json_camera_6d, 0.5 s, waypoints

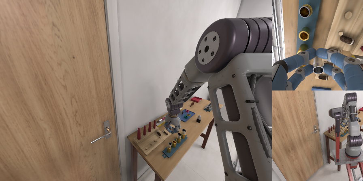R 261 287 663, 15 85 50, -78 -21 59, 0, tips 18 -8 144, 18 5 142, -18 17 146, -18 -15 146. Base. Camera 617, 0 -94 -34
{"arm": {"position": [0.261, 0.287, 0.663], "rotation": [-0.613, 0.476, -0.630, -0.776, -0.215, 0.593], "gripper": 0.000, "thumb": [0.018, -0.008, 0.144], "index": [0.018, 0.005, 0.142], "middle": [-0.018, 0.017, 0.146], "ring": [-0.018, -0.015, 0.146]}, "base": [0.000, 0.000, 0.000]}

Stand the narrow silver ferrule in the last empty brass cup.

{"arm": {"position": [0.279, 0.323, 0.636], "rotation": [-0.778, 0.413, -0.474, -0.602, -0.270, 0.752], "gripper": 0.000, "thumb": [0.018, -0.007, 0.143], "index": [0.018, 0.003, 0.141], "middle": [-0.018, 0.003, 0.141], "ring": [-0.018, -0.001, 0.141]}, "base": [0.000, 0.000, 0.000]}
